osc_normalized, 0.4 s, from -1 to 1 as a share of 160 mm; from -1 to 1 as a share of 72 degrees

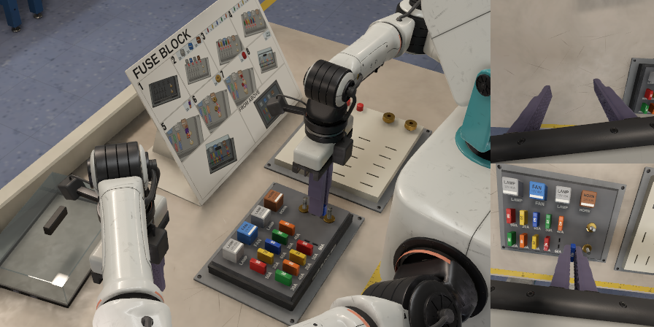R 342 -45 80, 0 -1 -100, 12 -99 1, 8. L 391 334 146, 0 0 -100, 32 -95 0, 80. Base. Camera -100 726 953, 46 -59 -66, -79 -62 0

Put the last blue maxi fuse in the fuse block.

[-0.045, 0.155, -0.149, 0.000, 0.000, 0.000, 1.00, 0.000, 0.000, 0.000, 0.000, 0.000, 0.000, -0.25, 0.000, 0.000, 0.000]
